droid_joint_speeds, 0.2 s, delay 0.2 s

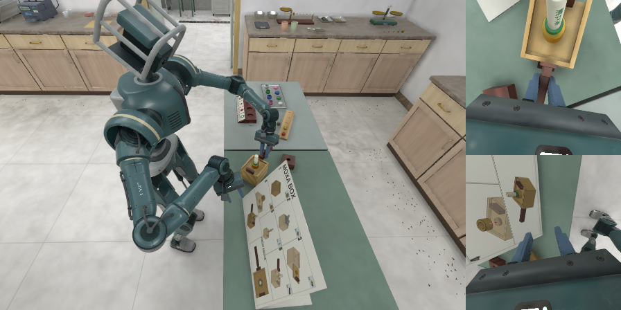R joints 58 59 -72 129 -125 84 135, 400 -207 108, 31 2 -95, -87 -40 -30, 44. L joints 64 32 -74 87 -98 74 -68, 499 80 77, 0 -36 -93, -89 43 -17, 18. Torso joints 462. Base. Camera 456 -687 894, -10 67 -74, 98 17 2

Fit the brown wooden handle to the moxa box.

[0.00, 0.00, 0.00, 0.00, 0.00, 0.00, 0.00, 0.60, 0.02, -0.06, -0.01, -0.11, 0.07, 0.09, -0.02, 0.91, 0.000, 0.000, 0.000, 0.00]
